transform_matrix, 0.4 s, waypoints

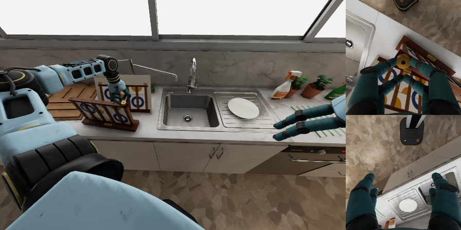R 381 -157 1403, 0 0 -100, 0 100 0, 112, tips 19 -66 131, 19 66 131, -19 66 131, -19 -66 131. L 411 568 1167, 0 0 -100, -82 57 0, 22, tips 19 19 130, 19 -19 131, -19 -6 127, -19 6 126. Base. Head 32 49. Camera 120 42 1631, 56 34 -75, 52 -85 0
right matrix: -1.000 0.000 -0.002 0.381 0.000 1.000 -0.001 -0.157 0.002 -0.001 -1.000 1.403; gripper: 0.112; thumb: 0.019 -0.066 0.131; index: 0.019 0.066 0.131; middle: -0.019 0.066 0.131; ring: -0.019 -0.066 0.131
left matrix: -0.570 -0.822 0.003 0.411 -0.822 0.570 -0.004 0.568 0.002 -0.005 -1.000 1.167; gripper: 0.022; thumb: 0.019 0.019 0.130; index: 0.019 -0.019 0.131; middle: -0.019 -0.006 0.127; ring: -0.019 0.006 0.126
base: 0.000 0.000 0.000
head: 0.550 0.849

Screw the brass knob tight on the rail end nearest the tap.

right matrix: -1.000 0.000 -0.001 0.380 0.000 1.000 0.000 -0.157 0.001 0.000 -1.000 1.403
left matrix: -0.986 0.169 -0.004 0.419 0.169 0.986 -0.001 0.550 0.004 -0.002 -1.000 1.166; gripper: 0.008; thumb: 0.019 0.006 0.126; index: 0.019 0.001 0.123; middle: -0.019 -0.001 0.123; ring: -0.019 0.001 0.123
